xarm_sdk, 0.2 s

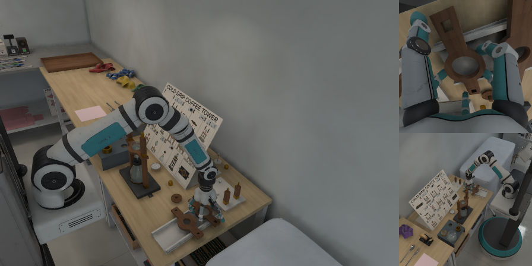R 593 -106 34, 0 0 -100, -40 92 0, 147, tips 0 -102 142, 44 -15 147, 27 37 147, -57 78 144, -47 -16 147. Base. Camera 35 -762 1012, 51 67 -54, 82 -57 6
arm.set_servo_cartesian([593.3, -106.0, 34.4, -180.0, 0.1, -156.3])
arm.set_gripper_position(788)
arm.move_thumb(0.0, -101.7, 141.9)
arm.move_index(43.7, -15.0, 146.9)
arm.move_middle(26.7, 37.2, 146.9)
arm.move_ring(-56.9, 77.7, 143.7)
arm.move_little(-46.6, -15.8, 147.1)
base.move(0.0, 0.0, 0.0)

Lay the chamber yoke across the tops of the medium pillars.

arm.set_servo_cartesian([593.5, -105.6, 44.9, -180.0, 0.0, -156.3])
arm.set_gripper_position(708)
arm.move_thumb(0.0, -101.6, 142.0)
arm.move_index(36.7, -12.1, 145.6)
arm.move_middle(22.5, 30.4, 145.2)
arm.move_ring(-57.0, 77.6, 143.7)
arm.move_little(-37.6, -12.9, 145.6)
base.move(-0.1, 0.2, 0.0)
